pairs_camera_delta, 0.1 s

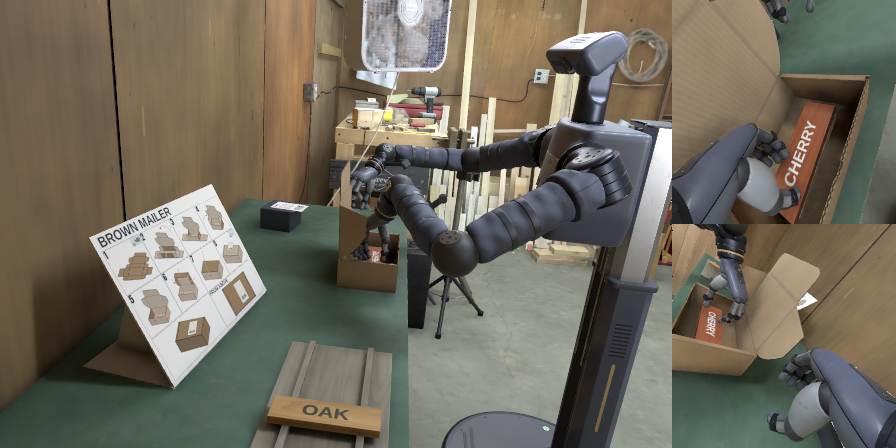R 68 -62 1641, -26 97 4, -59 -13 -80, 42, tips 15 19 124, 21 75 125, 3 76 125, -12 76 121, -27 78 109. L 106 89 1395, 7 98 21, 74 9 -67, 40, tips 15 -19 125, 21 -73 125, 4 -74 125, -13 -76 122, -27 -78 109. Base. Camera 579, 6 -95 -31

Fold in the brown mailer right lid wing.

R: position x=-25 y=+11 z=-20 rotation rx=+0.6 ry=-0.4 rz=+0.1 grip=+1 thumb thumb_x=+0 thumb_y=+0 thumb_z=+0 index index_x=+0 index_y=+0 index_z=+0 ring ring_x=+0 ring_y=+0 ring_z=+0 little little_x=+0 little_y=+1 little_z=+0 | L: position x=+0 y=+14 z=+3 rotation rx=-0.3 ry=+0.0 rz=-0.2 grip=+2 thumb thumb_x=+0 thumb_y=+0 thumb_z=+0 index index_x=+0 index_y=-2 index_z=+1 middle middle_x=-1 middle_y=-2 middle_z=+1 ring ring_x=+0 ring_y=+0 ring_z=+0 little little_x=+0 little_y=+0 little_z=+0 | base forward=+0 left=+0 turn_left=+0.0
